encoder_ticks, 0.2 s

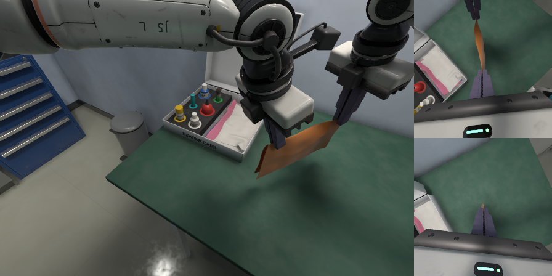R joints 100 59 -85 102 83 -108 -69, 472 -372 189, 10 -25 -96, -95 -32 -1, 2. L joints 111 -1 -96 88 -76 61 18, 408 -185 190, 13 -40 -91, -94 -33 1, 2. Torso joints 311. Base. Head -5 46. Camera 150 -7 482, 69 -6 -72, -9 -100 0
3189,2717,1084,3208,2993,814,1266,2,3312,2034,955,3047,1185,2743,2257,2,311,0,0,2048,1990,2571

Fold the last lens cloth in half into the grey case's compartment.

3182,2679,1087,3156,2969,841,1193,3,3321,2024,942,3030,1170,2737,2310,3,311,0,0,2048,1992,2571
